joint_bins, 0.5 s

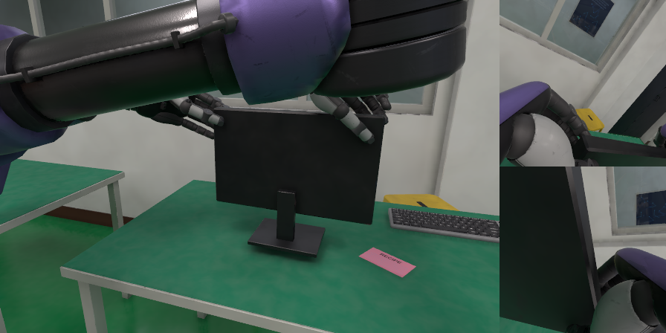R joints -23 102 36 110 -130 77 -162, 718 -854 1109, -2 -70 -71, 100 -2 -1, 29, tips 28 55 217, 37 110 219, 7 110 219, -22 109 212, -48 109 191. L joints 79 -5 -71 88 28 -50 119, 733 -453 1124, -4 -92 -39, -100 4 0, 29, tips 25 -54 217, 36 -109 219, 7 -110 219, -22 -110 213, -49 -109 191. Torso joints 376. Camera -140 -836 1264, 91 31 -29, 32 -95 0

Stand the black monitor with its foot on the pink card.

136 112 126 102 118 115 92 21 128 128 128 128 128 128 128 128 128 128 128 128 128 128 128 164 99 81 77 123 171 189 21 128 128 128 128 128 128 128 128 128 128 128 128 128 128 128 129
